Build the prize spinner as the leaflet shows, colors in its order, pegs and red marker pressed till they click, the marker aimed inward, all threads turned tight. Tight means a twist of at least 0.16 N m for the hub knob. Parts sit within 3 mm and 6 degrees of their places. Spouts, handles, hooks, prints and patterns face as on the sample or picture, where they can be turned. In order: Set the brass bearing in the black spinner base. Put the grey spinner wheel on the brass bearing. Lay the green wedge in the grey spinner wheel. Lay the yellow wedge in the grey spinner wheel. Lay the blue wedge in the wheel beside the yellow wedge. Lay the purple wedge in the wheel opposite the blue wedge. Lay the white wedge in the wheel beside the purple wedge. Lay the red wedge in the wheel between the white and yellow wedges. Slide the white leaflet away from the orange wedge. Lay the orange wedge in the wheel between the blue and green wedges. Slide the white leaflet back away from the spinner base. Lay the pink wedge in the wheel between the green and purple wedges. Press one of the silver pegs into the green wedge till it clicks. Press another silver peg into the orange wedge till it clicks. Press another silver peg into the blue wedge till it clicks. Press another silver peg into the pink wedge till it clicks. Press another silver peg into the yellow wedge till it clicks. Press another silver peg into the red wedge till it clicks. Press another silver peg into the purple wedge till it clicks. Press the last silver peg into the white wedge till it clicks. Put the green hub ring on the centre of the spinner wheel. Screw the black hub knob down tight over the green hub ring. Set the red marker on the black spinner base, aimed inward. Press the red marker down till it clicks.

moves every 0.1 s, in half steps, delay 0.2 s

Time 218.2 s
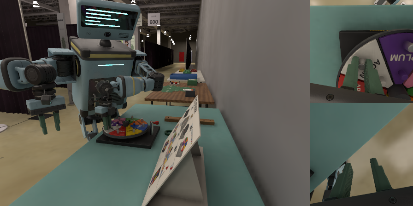C516 R400569399500600500433500426032e325516420 L435591457501600499545500589012e499535501

L500500500500500500511
hold
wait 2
L500496500
L501490501
L501472501501500499540
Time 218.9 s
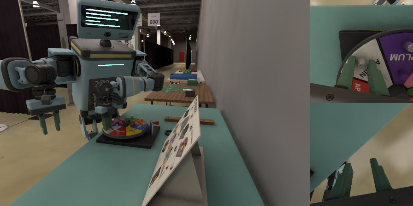C516 R400569399500600500433500426032e325516420 L435591457501600499545500589023e499535501

L506440503501500499540
L520420510500502500540
L551430530500504500539
L579460547500504500500e579478541
L595492553500504500500e589492559
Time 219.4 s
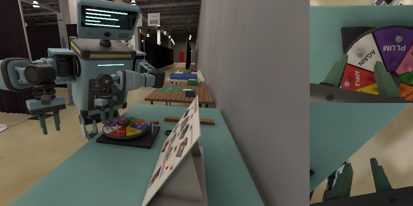C516 R400569399500600500433501426032e325516420 L438577459501600499546500589062e505528502

L602512554501506501500e589506575
L608518554501506501500e585508585
L609518550500506500500e578504589
L613516545501506499500e571500591
L614516535501506499500e560498592
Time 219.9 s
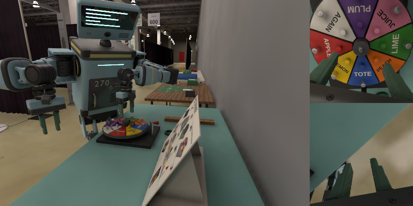C516 R400569399500600500433501426032e325516420 L468577475501600499551500586080e528528523

L613524521e547500585
L611536508500504500500e535504575
L610548497501506499500e524510560
L607552486501506499500e513512542
L599556477e505512524
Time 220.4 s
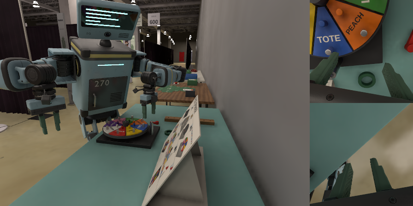C516 R400569399500600500433500426032e325516420 L495584480500600500555500584080e540529545

L588554477499502499500
L561540480499502499500
L536524487
L514510494
hold
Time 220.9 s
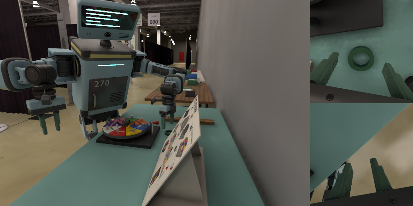C516 R400569399500600500433500426032e325516420 L518596475500600500557500582080e540532548

hold
L500500500
L500506500
L500518500
L499530499
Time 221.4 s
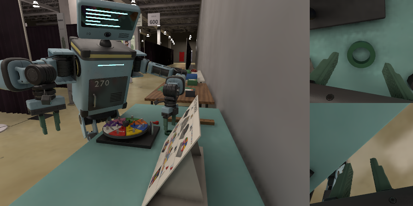C516 R400569399500600500433500426032e325516420 L519597475501600500557500582080e540533548

L500538500500502500500
L500536500
L500524500
L500510500
hold
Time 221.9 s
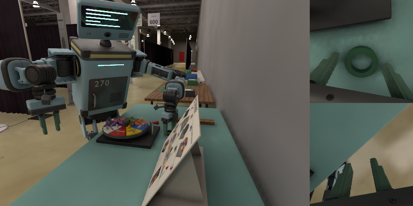C516 R400569399500600500433500426032e325516420 L518606474500600500558500582080e539537548

hold
L500500500500500500460
L500500500500500500460
L500500500500500500460
L500500500500500500460
L501500501500500500490
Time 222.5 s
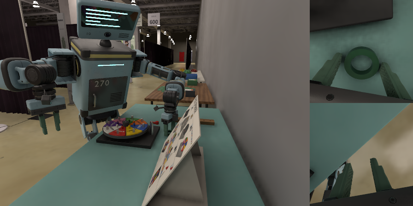C516 R400569399500600500433500426032e325516420 L518606474501600500558500582053e539537548

L501500501500500500490
L500498500500500500490
L500488500
L500474500
L500462500
L500460497
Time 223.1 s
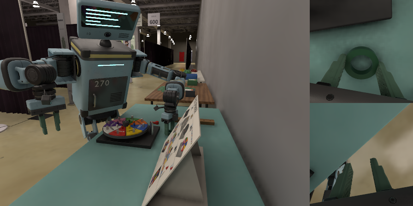C516 R400569399500600500433500426032e325516420 L518604475501600500558500582053e539536548

L500476497e504482498
L500494500
hold
hold
L487484499
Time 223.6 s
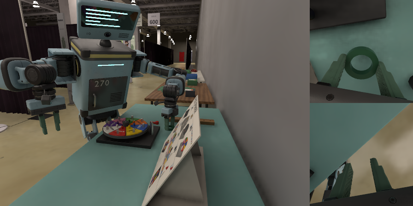C516 R400569399500600500433500426032e325516420 L518598474501600500558500582053e540533548

L470462497
L447434496
L429418495
L413416495
L398426494e483470447
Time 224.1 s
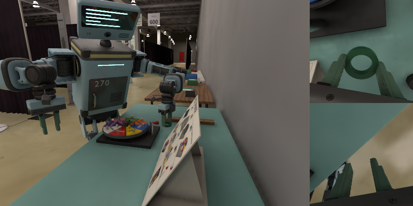C516 R400569399500600500433500426032e325516420 L510588474501600500558500582053e540529544

L386454494e473480438
L378478495e464496430
L375494495e454506426
L376500494e445510424
L384516495e441516431
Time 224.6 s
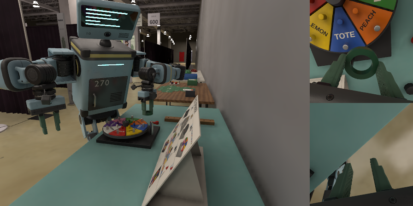C516 R400570399500600501433500426032e325516420 L481575473502600500558499582053e532525527

L399538498501502501500e443526443
L440544497
L480544498
L500530500
L501510501
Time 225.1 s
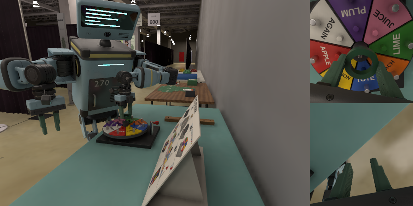C516 R400569399500600500433500426032e325516420 L457582471502600500558499581053e520531515

hold
hold
L500506500
L499510499
L499512499
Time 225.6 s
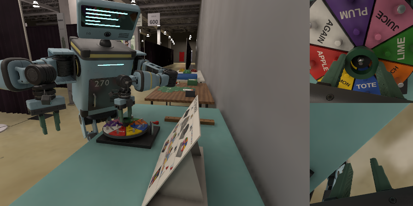C516 R400569399500600500433500426032e325516420 L457585471501600500558499581053e520532515

L500512500
hold
hold
L500500500499500499500
hold
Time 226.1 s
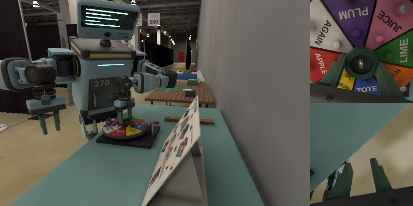C516 R400569399500600500433500426032e325516420 L457587471501600500558499581053e520533515

hold
L500504500
L500512500
L500518500
L501518499
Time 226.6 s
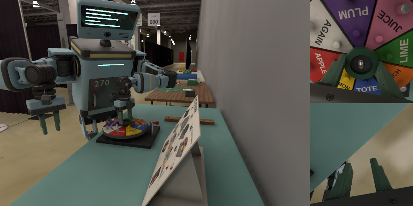C516 R400569399500600500433500426032e325516420 L457588471502600499558499581053e520534515

L500512500
L500508500
hold
hold
L500502500500500500515
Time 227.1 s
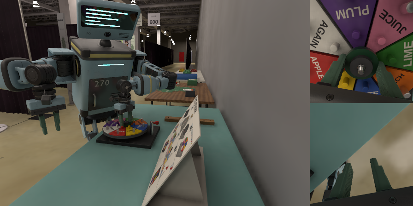C516 R400569399500600500433500426032e325516420 L457591471502600499559500581053e519535516

hold
hold
hold
L500498500
L499492499
L501480499500500500496
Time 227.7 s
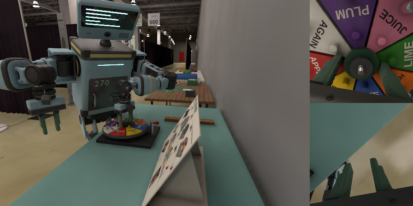C516 R400569399500600500433500426032e325516420 L457592471501600500559500581068e519536516

L507452501
L520428505500498500500
L556438513e543460530
L593470522501498501500e563472562
L609502528501498501500
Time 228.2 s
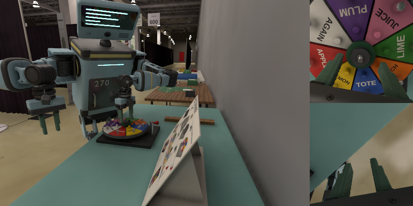C516 R400569399500600500433501426032e325516420 L460580472502600499558500581064e524529518

L611522530500498500500
L611532533500496500500
L612532534
L611532535500498500500e537498590
L610532537500496500500e530494586
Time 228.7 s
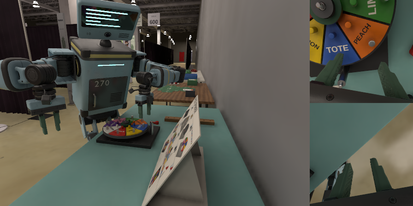C516 R400569399500600500433501426032e325516420 L489583480500600500556500583064e539529543

L612530540
L610528540501498499500
L610528537501498499500
L611526535499496499500
L612524537e504490555
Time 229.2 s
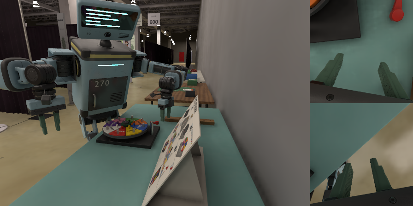C516 R400569399500600500433500426032e325516420 L519591490500600500554500584064e545529564

L604522534501498499500
L579516526
L552510517
L526502507
hold
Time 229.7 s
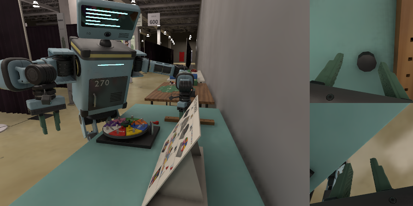C516 R400569399500600500433500426032e325516420 L545597499500600501552500585064e545527575

hold
hold
hold
L499500499
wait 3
L500514500
L500530500
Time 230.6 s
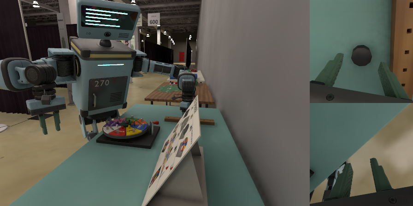C516 R400569399500600500433500426032e325516420 L546597499500600500552499585064e545527575

L500538500
L500538500
L500526500
L500514500
hold
